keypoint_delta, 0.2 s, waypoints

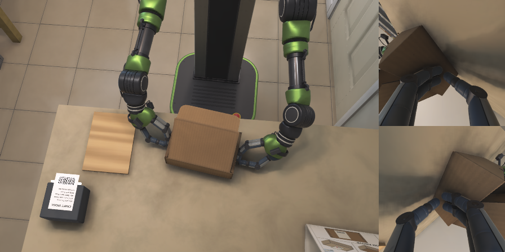R -104 1157 409, 64 55 -54, 75 -62 25, 3, tips 0 -13 145, 12 8 146, -12 8 145. L 154 1155 344, -89 41 -22, 43 56 -71, 2, tips 0 12 145, 12 -7 146, -12 -8 146. Base. Camera 1193, -2 93 37, 100 2 0

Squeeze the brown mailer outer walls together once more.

R503495498492506498504498502t500500500i500507502m500507502 L496494500503504495497496505t500501501i500493503m500493502 B499500500
